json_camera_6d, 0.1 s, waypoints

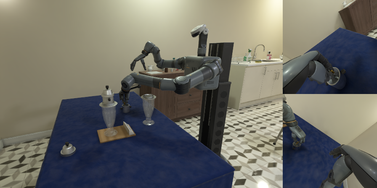R -23 -223 1410, 1 96 28, -98 7 -18, 96, tips 17 -13 122, 29 106 124, 6 107 125, -18 107 121. L -120 68 1225, 2 94 35, 44 31 -84, 0, tips 16 -40 124, 24 -56 125, 6 -56 123, -14 -43 56. Base. Camera 1232, -1 -96 -28
{"right": {"position": [-0.023, -0.223, 1.410], "rotation": [0.188, 0.274, -0.943, -0.982, 0.066, -0.176], "gripper": 0.096, "thumb": [0.017, -0.013, 0.122], "index": [0.029, 0.106, 0.124], "middle": [0.006, 0.107, 0.125], "ring": [-0.018, 0.107, 0.121]}, "left": {"position": [-0.120, 0.068, 1.225], "rotation": [0.898, -0.168, 0.407, 0.440, 0.306, -0.844], "gripper": 0.000, "thumb": [0.016, -0.040, 0.124], "index": [0.024, -0.056, 0.125], "middle": [0.006, -0.056, 0.123], "ring": [-0.014, -0.043, 0.056]}, "base": [0.000, 0.000, 0.000]}

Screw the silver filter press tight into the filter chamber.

{"right": {"position": [-0.025, -0.223, 1.410], "rotation": [0.188, 0.273, -0.944, -0.982, 0.068, -0.176], "gripper": 0.096, "thumb": [0.017, -0.013, 0.122], "index": [0.029, 0.106, 0.124], "middle": [0.006, 0.107, 0.125], "ring": [-0.018, 0.107, 0.121]}, "left": {"position": [-0.117, 0.074, 1.228], "rotation": [0.998, -0.063, 0.012, 0.033, 0.344, -0.938], "gripper": 0.000, "thumb": [0.024, -0.077, 0.104], "index": [0.022, -0.033, 0.113], "middle": [0.006, -0.038, 0.113], "ring": [-0.013, -0.042, 0.056]}, "base": [0.000, 0.000, 0.001]}
